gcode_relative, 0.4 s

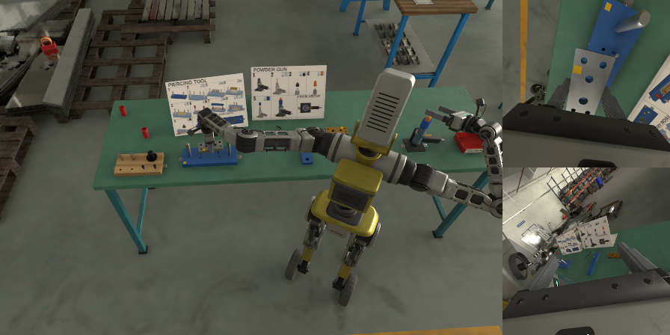R 288 -181 501, 37 91 -20, 83 -42 -36, 110. L -28 718 145, 1 -1 -100, 80 61 0, 56. Base. Camera -1000 -26 1518, 54 29 -79, 46 -89 -1

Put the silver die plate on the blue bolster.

T2 G91 G1 X-6.0 Y14.7 Z-38.2 A0.2 B0.1 C-5.9 S45.6
